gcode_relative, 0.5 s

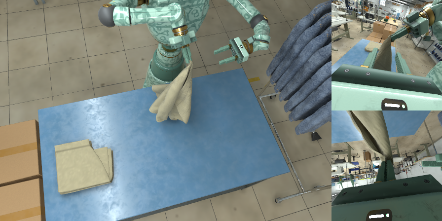R 503 -94 531, 72 15 -68, -21 98 0, 3. L 521 50 534, 6 -98 -16, -100 -6 0, 50. Base. Camera 1141 -436 1497, -39 16 -91, 27 96 6

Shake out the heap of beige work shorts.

T1 G91 G1 X9.0 Y3.6 Z34.3 A0.8 B-5.1 C-2.8 S3.1
T2 G91 G1 X-4.5 Y42.3 Z-18.9 A5.6 B0.1 C0.2 S53.2
